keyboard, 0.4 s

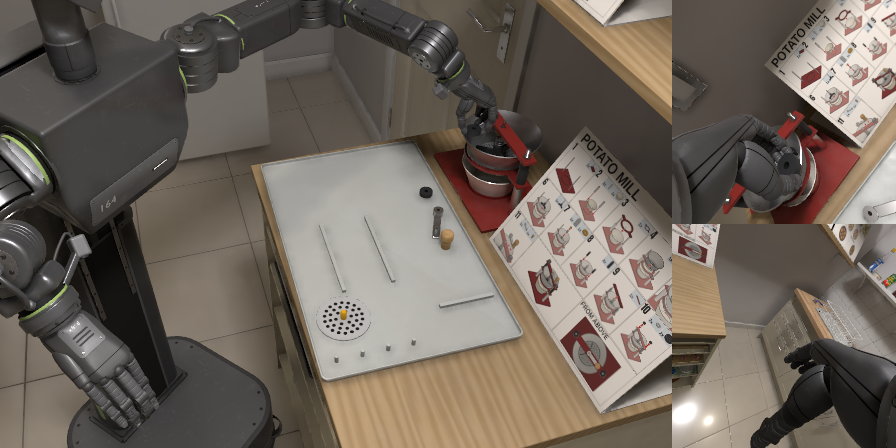R -254 694 430, 0 100 0, 84 0 -54, 81, tips 13 -10 103, 18 89 104, 3 90 105, -11 90 102, -24 88 86. L 275 793 1070, 0 100 0, -100 0 -4, 22, tips 13 -22 104, 18 -56 105, 3 -56 105, -10 -51 102, -23 -52 92. Base. Camera 1012, 0 70 71, 100 0 0

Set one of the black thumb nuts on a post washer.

L> d47 r15 s9 q17 x15
